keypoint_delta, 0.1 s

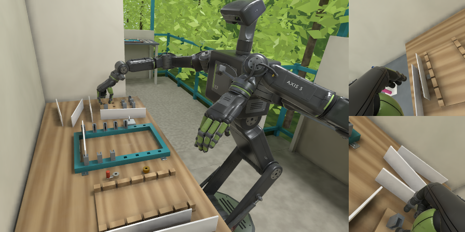R -370 518 1212, 0 100 1, -92 0 -39, 18, tips 15 24 125, 15 70 126, 6 43 74, -10 40 66, -22 39 59. L 135 327 550, 1 100 0, 80 -1 61, 96, tips 15 12 123, 21 -106 124, 4 -106 125, -13 -107 122, -28 -104 102. Base. Camera 1434, 3 43 90, 100 -7 0

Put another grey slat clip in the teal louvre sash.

R500517500504500501495500498t500500500i500500500m500500500r500500500l501500499 L500501500 B500500500
